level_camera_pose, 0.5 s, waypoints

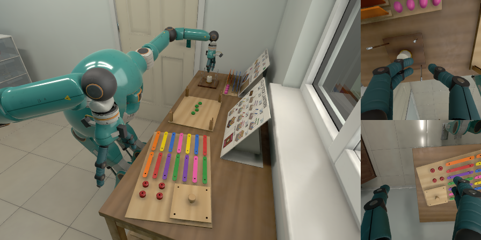R -169 415 388, 0 100 0, 32 0 95, 126, tips 0 -75 146, 12 74 147, -12 74 147. L 236 518 1425, 1 100 1, -49 1 -87, 30, tips 0 24 145, 12 -23 146, -12 -23 146. Base. Camera 666, 2 57 82, 100 -3 0
R458604347500600500532500595126t500500500i500500500m500500500 L559630606501600501451501413030t500500500i500500500m500500500 B500500500

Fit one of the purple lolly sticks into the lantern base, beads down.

L552626576500600500479500402020t500497501i500504501m500504501
